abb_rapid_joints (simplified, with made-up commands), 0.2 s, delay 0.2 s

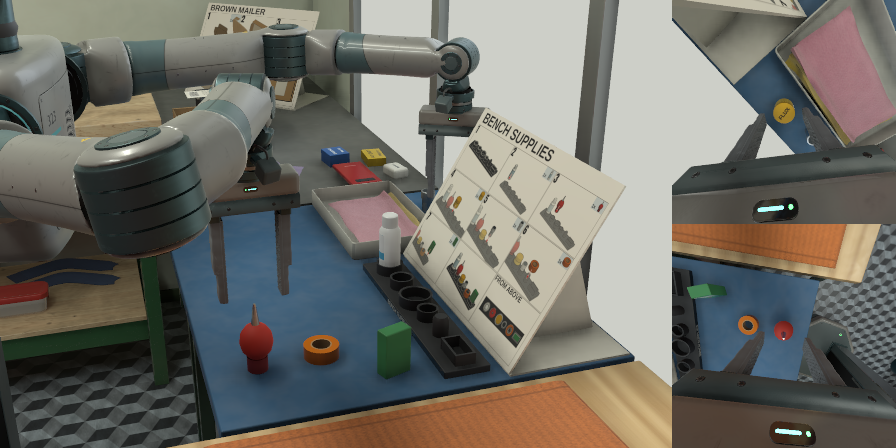R joints 107 55 -96 138 -78 88 -20, 416 -241 131, 0 0 -100, -98 -21 0, 72. L joints 91 24 -90 52 90 -91 -80, 791 254 71, 0 0 -100, -95 31 0, 68. Torso joints 607. Base. Camera 459 -1288 656, 6 92 -38, 100 -7 -2
T_ROB_R: MoveAbsJ [106.7,54.6,-96.5,137.6,-78.4,87.7,-19.7], v10, fine, tool0;
T_ROB_R: g_MoveTo 71.9;
T_ROB_L: MoveAbsJ [90.7,24.2,-89.7,52.3,90.3,-90.7,-79.9], v10, fine, tool0;
T_ROB_L: g_MoveTo 67.8;
Set_torso [607.0];
Set_base [0.0,0.0,0.0];

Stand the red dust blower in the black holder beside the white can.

T_ROB_R: MoveAbsJ [101.0,54.2,-101.1,138.6,-87.5,83.7,-18.3], v200, fine, tool0;
